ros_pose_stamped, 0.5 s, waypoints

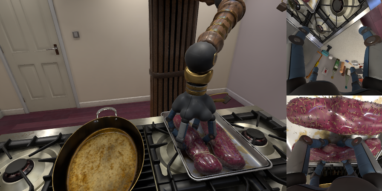R 717 -309 69, 0 -3 -100, 61 -79 2, 65, tips 0 -41 177, 30 -4 175, -1 44 176, -45 2 176. L 769 108 366, 41 -7 -91, -91 7 -41, 195, tips 0 110 179, 110 0 179, 0 -110 179, -110 0 179. Camera 1081 -557 448, -87 22 -44, 26 96 -4
right_pose: {position: {x: 0.7169, y: -0.3087, z: 0.0691}, orientation: {x: 0.947, y: 0.320, z: -0.004, w: 0.012}}
right_gripper: {position: 0.0654}
right_thumb: {thumb_x: 0.0000, thumb_y: -0.0405, thumb_z: 0.1767}
right_index: {index_x: 0.0304, index_y: -0.0040, index_z: 0.1751}
right_middle: {middle_x: -0.0005, middle_y: 0.0444, middle_z: 0.1762}
right_ring: {ring_x: -0.0455, ring_y: 0.0017, ring_z: 0.1759}
left_pose: {position: {x: 0.7694, y: 0.1083, z: 0.3662}, orientation: {x: -0.663, y: 0.719, z: -0.166, w: 0.131}}
left_gripper: {position: 0.1954}
left_thumb: {thumb_x: 0.0000, thumb_y: 0.1098, thumb_z: 0.1788}
left_index: {index_x: 0.1098, index_y: 0.0000, index_z: 0.1788}
left_middle: {middle_x: 0.0000, middle_y: -0.1097, middle_z: 0.1788}
left_ring: {ring_x: -0.1097, ring_y: 0.0000, ring_z: 0.1789}

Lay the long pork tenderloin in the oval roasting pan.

right_pose: {position: {x: 0.7169, y: -0.3084, z: 0.0884}, orientation: {x: 0.947, y: 0.320, z: 0.003, w: 0.002}}
right_gripper: {position: 0.0514}
right_thumb: {thumb_x: 0.0000, thumb_y: -0.0284, thumb_z: 0.1727}
right_index: {index_x: 0.0142, index_y: 0.0000, index_z: 0.1691}
right_middle: {middle_x: 0.0005, middle_y: 0.0234, middle_z: 0.1702}
right_ring: {ring_x: -0.0245, ring_y: -0.0003, ring_z: 0.1699}
left_pose: {position: {x: 0.7708, y: 0.1071, z: 0.3653}, orientation: {x: -0.663, y: 0.719, z: -0.166, w: 0.131}}
